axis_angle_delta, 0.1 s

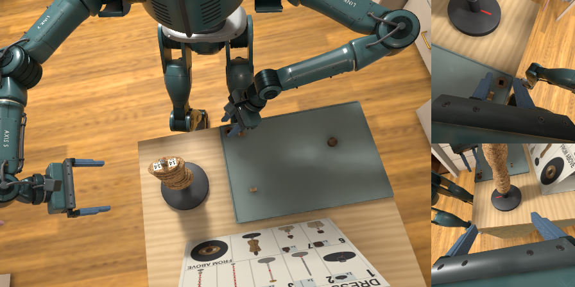R 563 -209 185, -21 67 -71, 96 30 0, 110. L 348 104 69, 21 -50 -84, -93 -37 0, 44. Base. Camera 694 152 900, -33 -10 -94, -4 100 -9

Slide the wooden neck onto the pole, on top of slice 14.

right position: 0.0 0.0 0.0
left position: 0.0 0.0 -0.3; rotation: 0.10 0.02 0.99 0.2
base: 0.0 0.0 0.0
